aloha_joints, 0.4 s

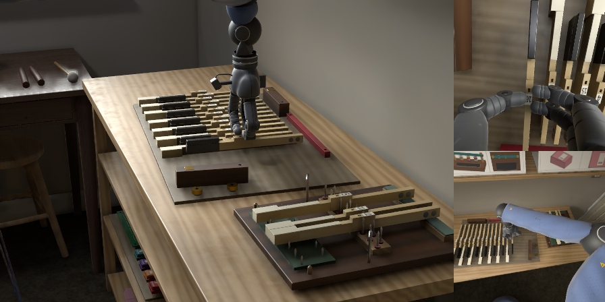R joints 103 40 -115 100 -72 6 65, 785 -256 58, 0 0 -100, 9 100 0, 6, tips 0 -16 159, 15 13 160, -15 13 160. Torso joints 679. Base. Camera 174 -1884 714, 30 88 -37, 94 -33 -1
[1.794, 0.691, -2.010, 1.743, -1.252, 0.110, 1.127, 0.04, 0.000, -0.016, 0.159, 0.015, 0.013, 0.160, -0.015, 0.013, 0.160, 0.679, 0.000, 0.000, 0.000]

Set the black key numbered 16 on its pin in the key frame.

[1.864, 0.800, -2.054, 1.707, -1.277, 0.156, 0.966, 0.00, 0.000, -0.008, 0.155, 0.015, 0.008, 0.157, -0.015, 0.007, 0.157, 0.678, 0.000, 0.000, 0.000]
